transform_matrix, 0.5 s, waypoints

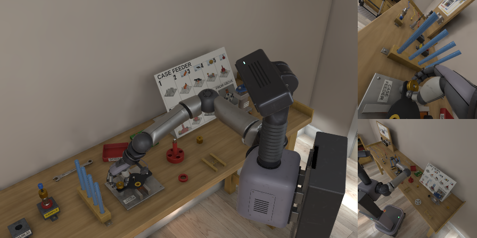R 566 18 61, 1 0 -100, 86 50 1, 23, tips 12 21 104, 21 57 105, 5 57 105, -8 36 47. Base. Camera -16 827 1079, 31 -74 -60, -93 -36 -3
matrix: -0.503 0.864 0.007 0.566 0.864 0.503 0.003 0.018 -0.001 0.008 -1.000 0.061; gripper: 0.023; thumb: 0.012 0.021 0.104; index: 0.021 0.057 0.105; middle: 0.005 0.057 0.105; ring: -0.008 0.036 0.047
base: 0.000 0.000 0.000

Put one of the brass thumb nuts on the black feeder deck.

matrix: -0.503 0.864 -0.002 0.565 0.864 0.503 0.001 0.018 0.002 -0.001 -1.000 0.060; gripper: 0.035; thumb: 0.012 0.014 0.104; index: 0.021 0.064 0.105; middle: 0.005 0.065 0.105; ring: -0.008 0.036 0.048
